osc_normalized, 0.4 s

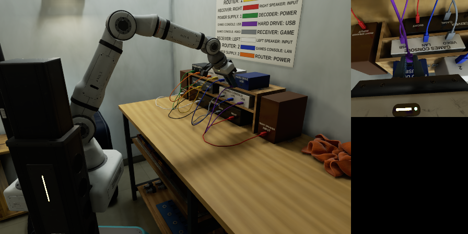R 352 -622 224, 28 -52 -81, 88 48 0, 15. Base. Camera -763 -423 491, 93 6 -36, 5 -100 -3

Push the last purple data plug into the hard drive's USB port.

[0.040, -0.096, 0.011, 0.023, 0.005, 0.015, 1.00, 0.000, 0.000, 0.000]
